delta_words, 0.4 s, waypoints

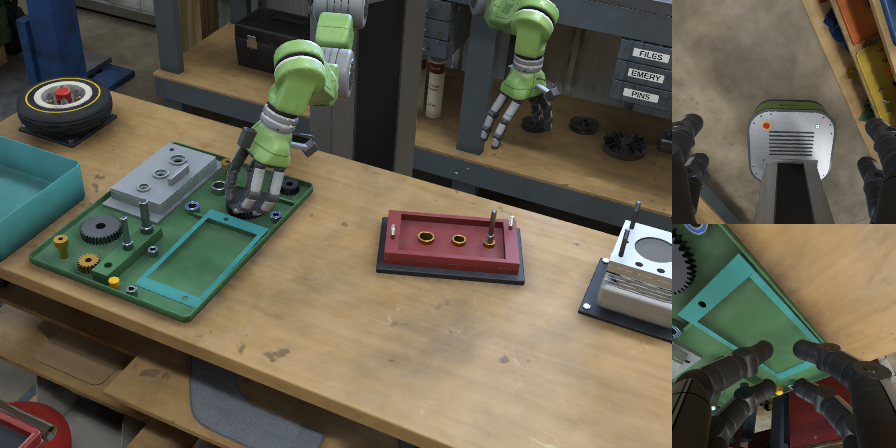R -140 860 1217, -37 91 -18, 44 1 -90, 15, tips 18 -16 147, 18 15 146, -18 15 146, -18 -15 147. L 407 953 1632, 0 100 0, -84 0 -54, 126, tips 18 74 147, 18 -74 147, -18 -74 147, -18 74 147. Base. Camera 984, 1 60 80, 100 -2 0

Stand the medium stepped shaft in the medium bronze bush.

R left 147 up 1 near 7 tipright 1 close 1t500500500i500500500m500500500r500500500 L right 0 B500500500
